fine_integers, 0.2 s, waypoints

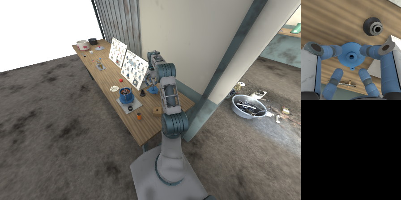R 700 -178 136, 4 0 -100, 99 -13 4, 56, tips 0 -38 158, 38 0 158, 0 38 158, -38 0 158. Base. Camera 12 131 733, 62 -27 -74, -39 -92 0
69978,-17774,13635,23379,20573,363,5618,0,-3754,15795,3775,0,15784,0,3763,15784,-3772,0,15801,0,0,0

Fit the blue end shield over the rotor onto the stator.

72913,-20532,12633,22677,21046,364,5626,0,-3759,15792,3787,0,15779,0,3774,15779,-3783,0,15795,2,0,-2
